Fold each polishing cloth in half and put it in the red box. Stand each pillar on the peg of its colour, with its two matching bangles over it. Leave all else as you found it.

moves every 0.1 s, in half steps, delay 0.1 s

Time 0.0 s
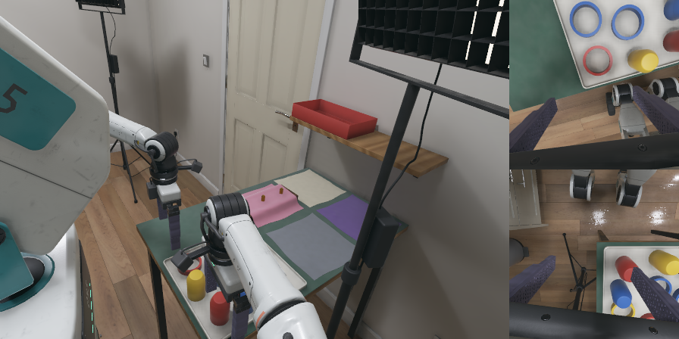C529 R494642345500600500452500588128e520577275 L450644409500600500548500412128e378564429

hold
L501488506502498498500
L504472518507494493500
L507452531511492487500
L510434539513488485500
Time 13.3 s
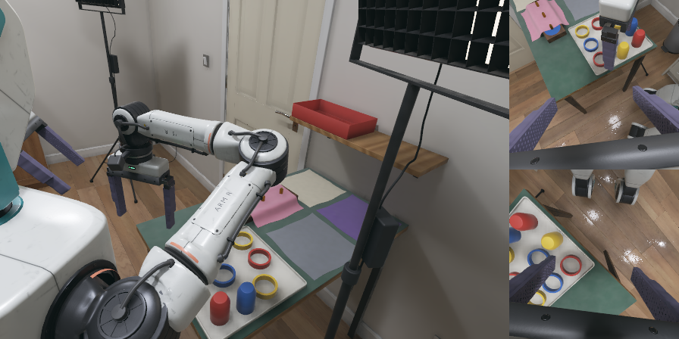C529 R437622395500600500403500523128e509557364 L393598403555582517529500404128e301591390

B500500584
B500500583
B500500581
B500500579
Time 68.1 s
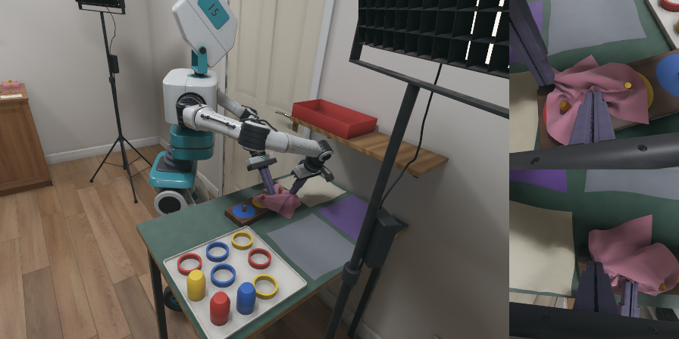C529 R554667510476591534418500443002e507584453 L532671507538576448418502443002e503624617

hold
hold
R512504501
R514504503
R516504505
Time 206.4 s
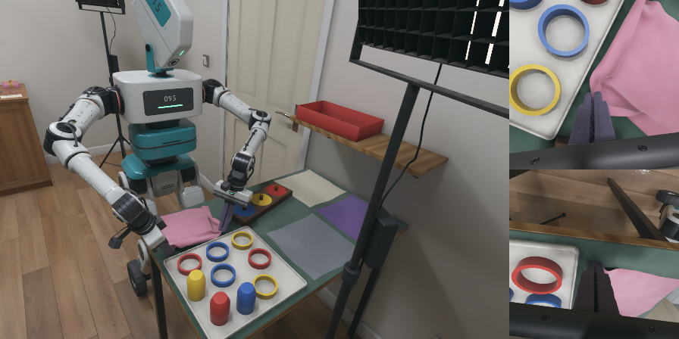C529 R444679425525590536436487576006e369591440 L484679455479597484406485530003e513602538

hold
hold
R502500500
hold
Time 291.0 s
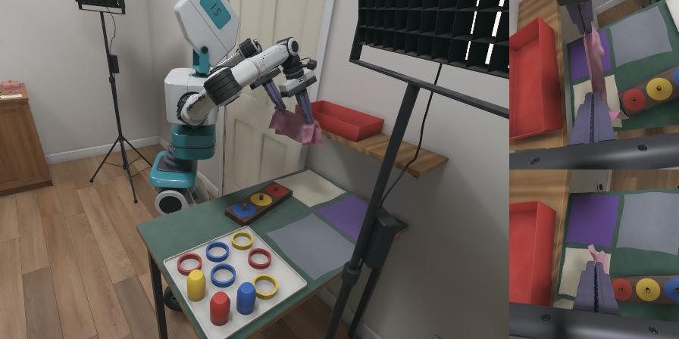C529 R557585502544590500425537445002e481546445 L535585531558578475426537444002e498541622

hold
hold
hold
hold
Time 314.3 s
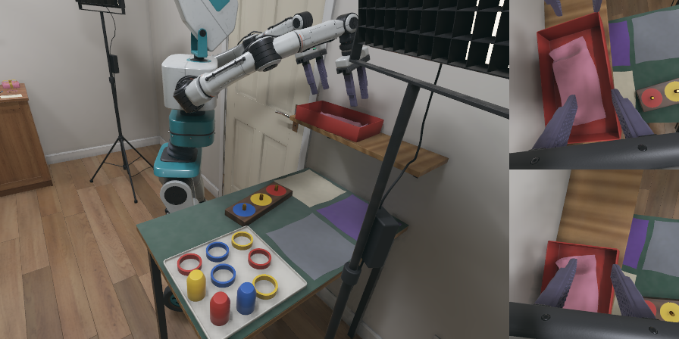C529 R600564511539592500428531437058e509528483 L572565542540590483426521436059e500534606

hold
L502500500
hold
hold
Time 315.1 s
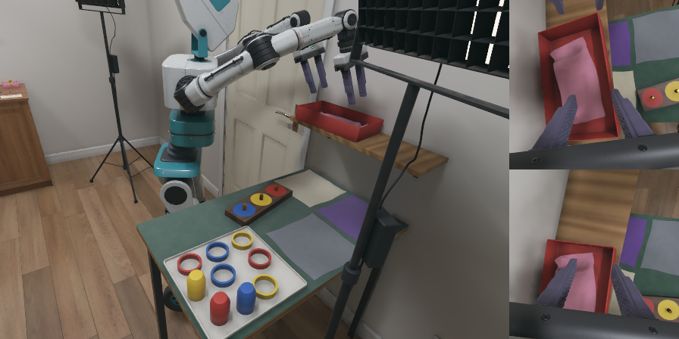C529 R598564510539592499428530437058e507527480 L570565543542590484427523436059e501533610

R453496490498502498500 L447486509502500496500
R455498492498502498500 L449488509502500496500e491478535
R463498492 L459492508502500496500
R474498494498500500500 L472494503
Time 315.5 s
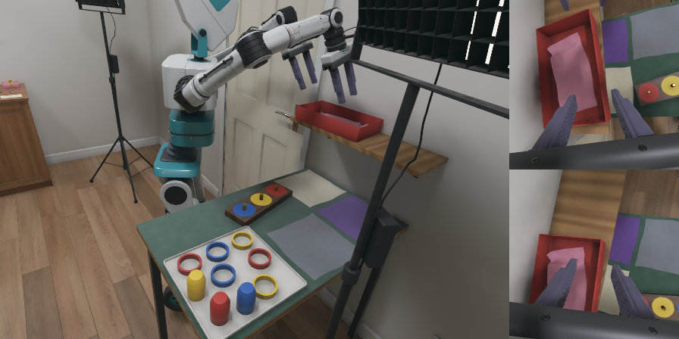C529 R588563508542591497428531438058e500524470 L559562545545588486428527436059e500529618

R488500497 L488498501
L498500502
hold
R500500500
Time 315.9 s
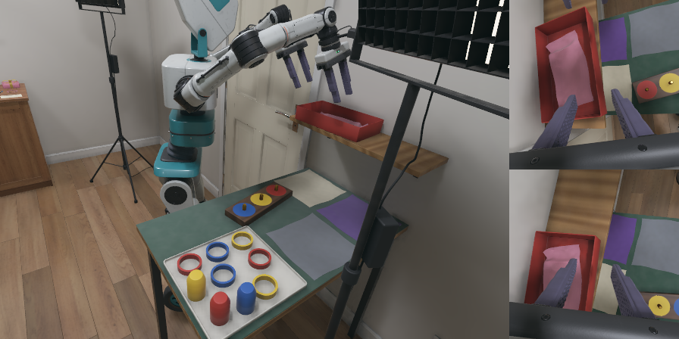C529 R585562507543590496429531437058e498524467 L555561545546588486428528437059e499528620

B500500499
B500500491
B501500477
R498500496 L500500496 B502500461
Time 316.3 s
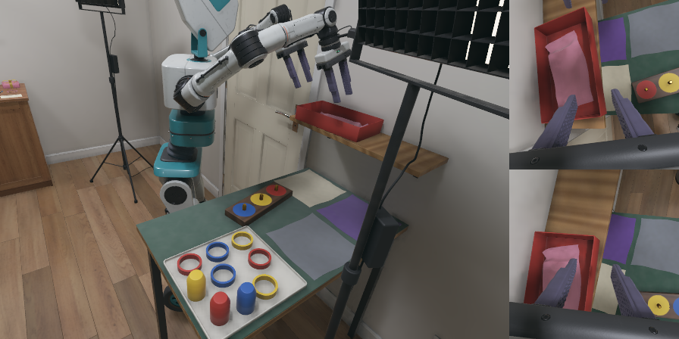C529 R584562506542591496428531438058e497524467 L555561544546588486427528437059e500528620

B502500448
L498500496 B502500438
B503500433
R498500500500502500500 B503500432
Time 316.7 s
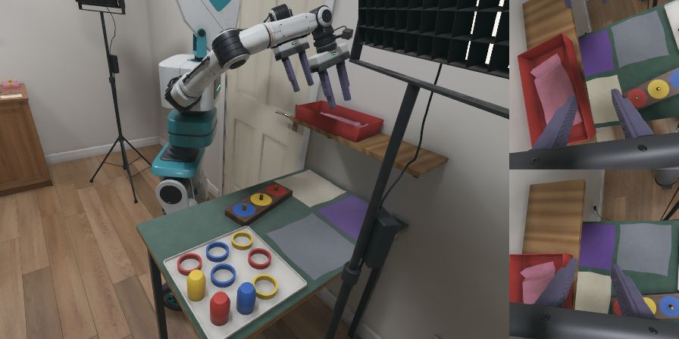C529 R573562479541591489418531452058e478524455 L550561522542588478417528451059e511528604

Re496494504 B503500435
B502500442
B502500454
R502498502 B502500469
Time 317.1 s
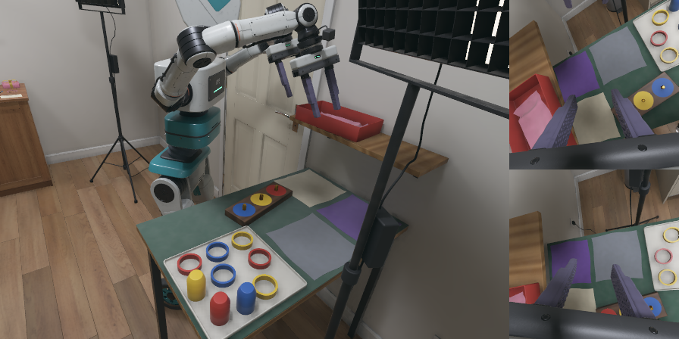C529 R557563456538590482411531467058e462523449 L543561502538588471410528466059e517528591

L502500502 B501500485
R504502504 L504502504
hold
R500498502500498500500
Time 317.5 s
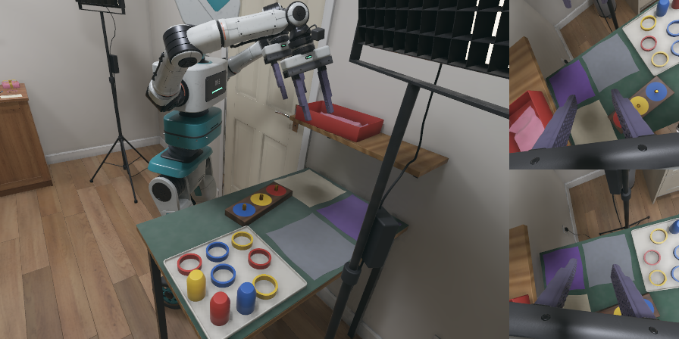C529 R552563449537591479409531472058e456523448 L539561496536588469408528471059e519528587

hold
R500500498500500500500 L500500498
hold
hold
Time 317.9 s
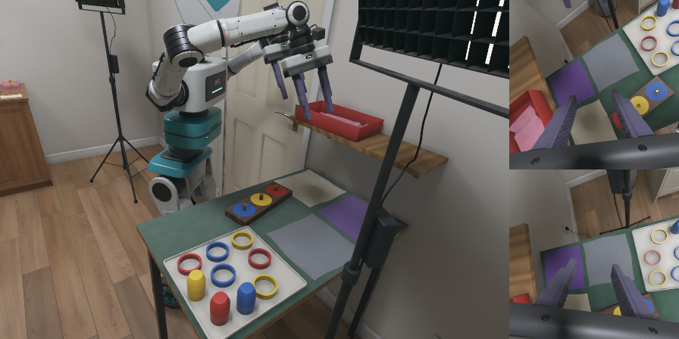C529 R552562449537591480409531472058e456523448 L540561495536588469408528471059e519528587

hold
R500506500e500506500 L500506500e500506500
R500520500e500522500 L500522500e500522500
R500538500e500536500 L500538500e500538500
R500548500e498544498 L502548500e502544500
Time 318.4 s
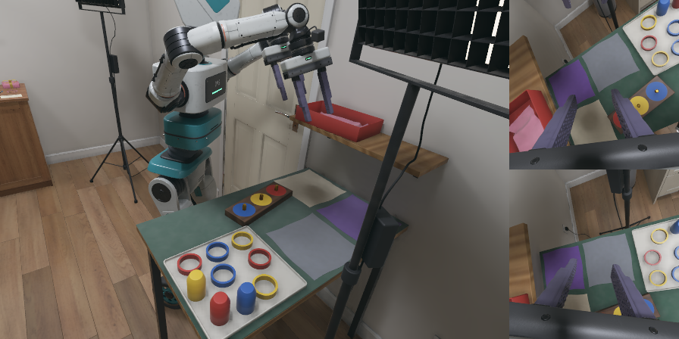C529 R552564449537590480409531472058e456525448 L539563496536588469408528471059e519530587

R500550500e498544496 L502550500e504544502
R500546500e500542498 L500544500e502542500
R500534500e502538502 L500534500e498538498
R500518500e502528504 L500518500e494526497
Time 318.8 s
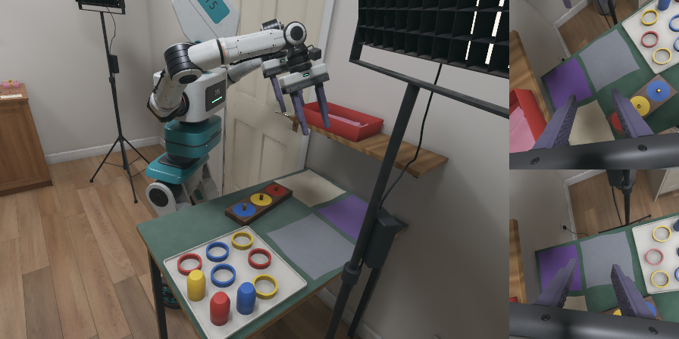C529 R552576449537591480409531472058e456537447 L540575496536588469408528471059e520542587

R500504500
hold
hold
hold
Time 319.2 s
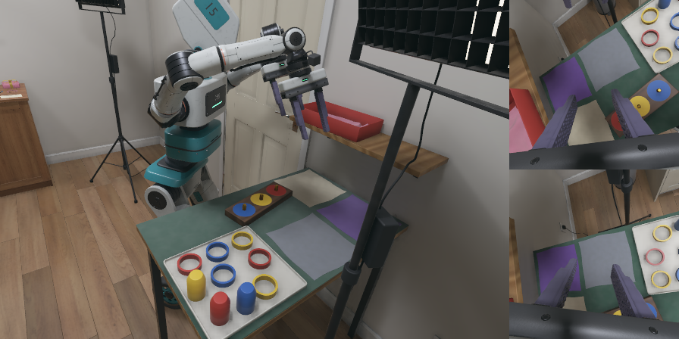C529 R552577449537590480409531472058e456538448 L540576496536588469408528471059e519543587

R507522495498498502497 L503522494498498502497
R515542491494496503500 L505544486494496503507
R523564486489494505500 L510564477490494503500
R530578485486492505507 L513578473487492505500
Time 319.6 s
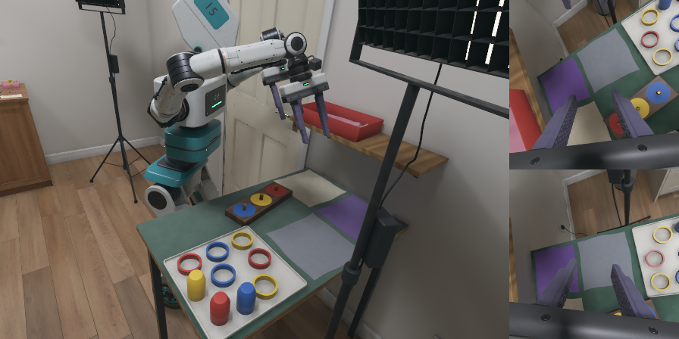C529 R554583448536590477409528469055e459541447 L540582493536587467409525468059e522548587

R532582483485492507500 L513584473486492505500
R532582483485492507500 L513584473486492505500e524542506
R530582483486492505500 L513584473486492505500e522544504
R530582483486492505500 L511584471486494505500e520546500
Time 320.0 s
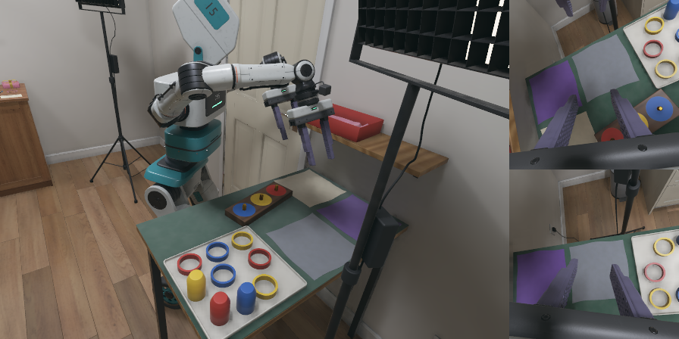C529 R561601444533589470410520461055e466547448 L543600487535585460410519460056e528558588

R530582483487492505500 L511584471487494505500e516548498
R532582483487492505500 L513584473487492505500e513548493
R532582481487492505500 L513582471487492505500e511550491
R532580479489492505500e537548508 L515580469489492505500e507550487
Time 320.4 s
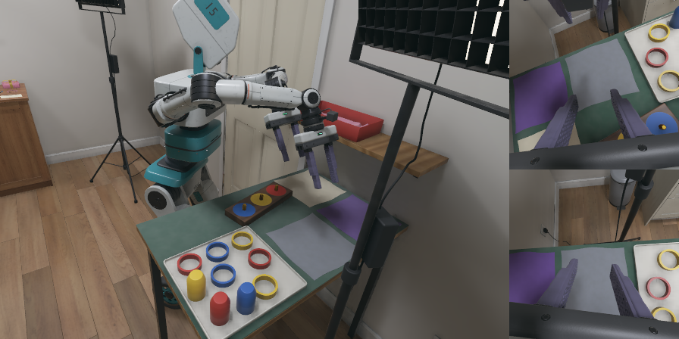C529 R566617441531588464412513455055e472552449 L546617482535582455412512454056e530566587

R530580477491492505500e536556505 L519580468491492505500e500550478
R530580475493492505500 L521582468495492506500e495548471
R533578473496492504500 L521580468495492506500
R532578475498492504500 L521578468496492504500
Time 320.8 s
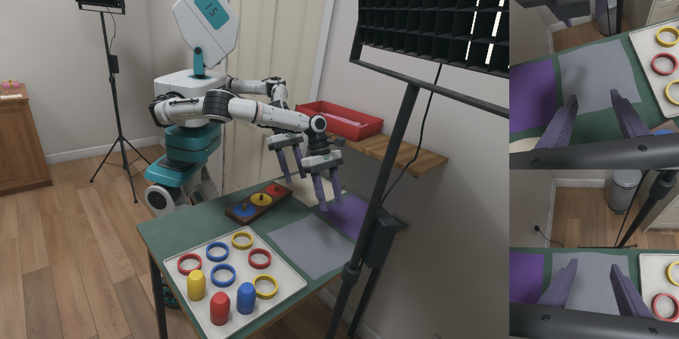C529 R573635435529587460414505449055e480563451 L549635475534581452414506448056e530576582

R532580475498492504500 L521578468496492504500
R530580477496492504500 L521580468496492504500
R524582482496494502500 L516584475498494504500
R517582488498496500500 L511582485e480544476
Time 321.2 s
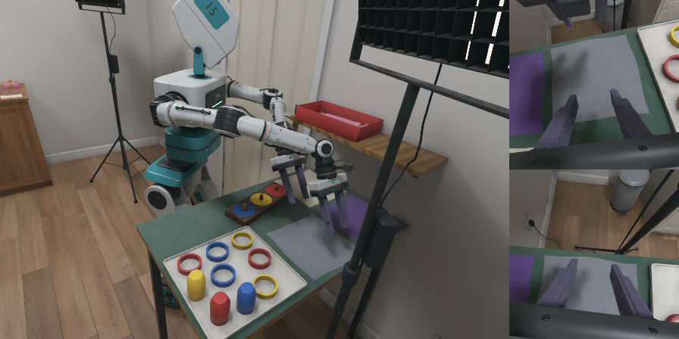C529 R580653430528587459417501444055e488576456 L554652468534581452418501443056e526588574

R509566493 L505566492
R502546498 L502546498
R500522500 L500522500
hold
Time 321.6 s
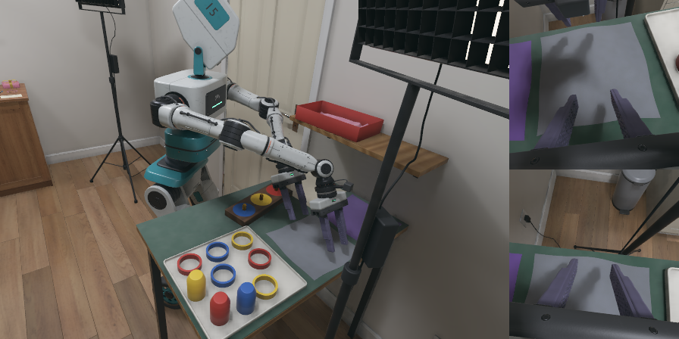C529 R582667428529587459418500442055e491586460 L555667465534581452418500442056e523597571

hold
hold
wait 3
L502500502
hold
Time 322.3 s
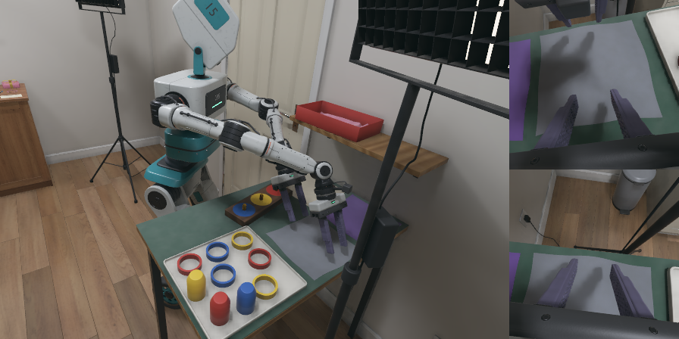C529 R582668428529587459418500442055e491587460 L556668466534581452418500442056e523597571

hold
hold
R502506498 L500506498
R502514498 L500514496
R502524498 L502524496
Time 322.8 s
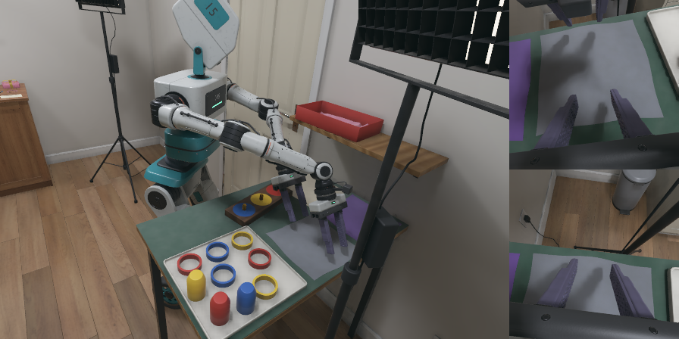C529 R582669428529587459418500442055e491587460 L556669466534581452418500442056e523597571

R502528496500500502500 L502528496
R504530496 L502530496498500500500
R504530498 L502528496
R502524498 L502518500
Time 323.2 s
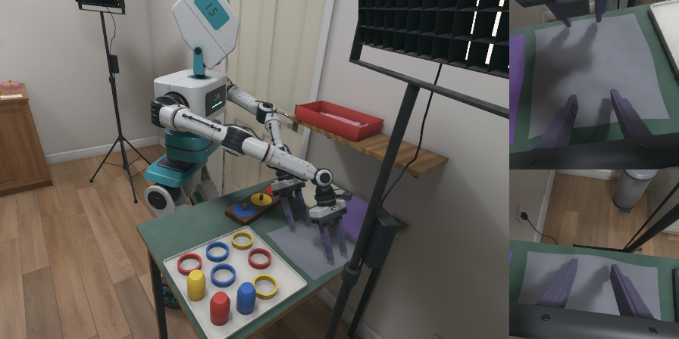C529 R583675427528587459418499442055e493593464 L556675465534581452418500442056e521601569

R500516500 L500506500
hold
hold
hold
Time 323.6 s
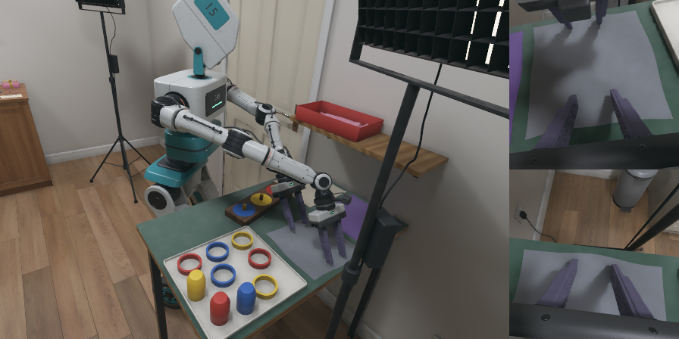C529 R583678427528587459418500442055e493596465 L556676465534581452418500442056e520603569

R500502498
R502504498 L500502498
R502508498
R502508496 L500504498
R502508496
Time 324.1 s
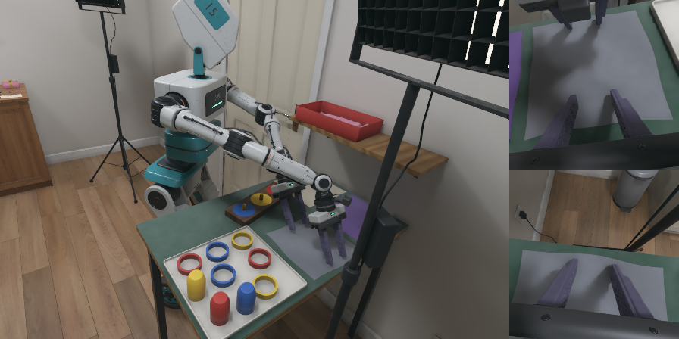C529 R583679427528587459418500442055e494597466 L556677464534581452418500442056e520603568

hold
L502502498
L502504498
L502504498
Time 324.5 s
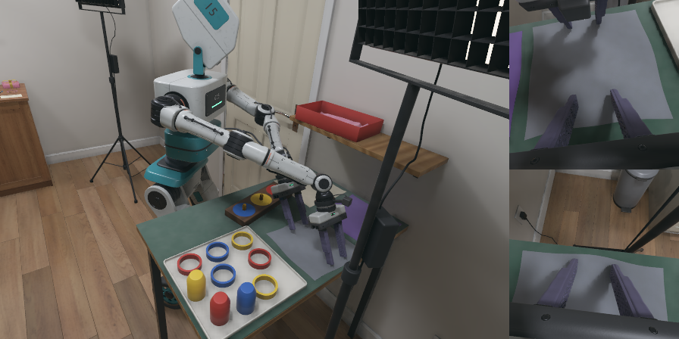C529 R584679426529587459418500442055e494598468 L557677464534581451418500442056e519603568

hold
hold
R500508498500500500491 L500500500500500500460
L500500500500500500460
L502502500502500500460
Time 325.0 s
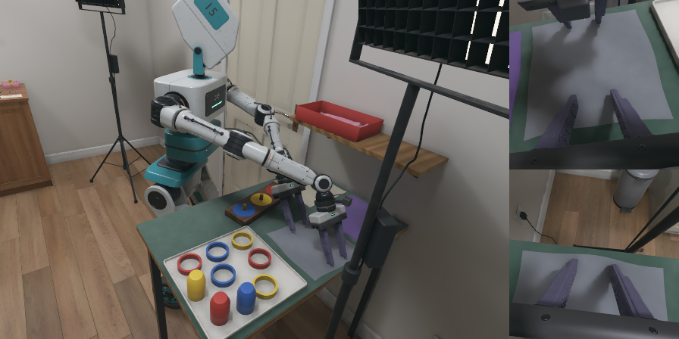C529 R584679426529587459418500442055e494598468 L556677464534581451418500442056e519604568

hold
R498510498 L500502498500500500460
R498510500500500500491 L502500500500500500479
hold
